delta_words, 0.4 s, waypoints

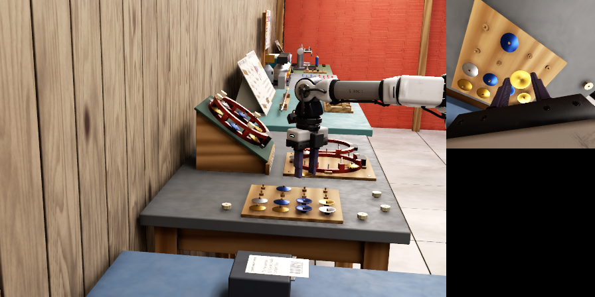R 228 411 1445, -1 100 0, 81 1 59, 41. Base. Camera 490, 0 23 97, 100 -1 0

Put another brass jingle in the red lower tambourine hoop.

R right 24 up 10 away 159 tipaway 0 close 4 B500500500
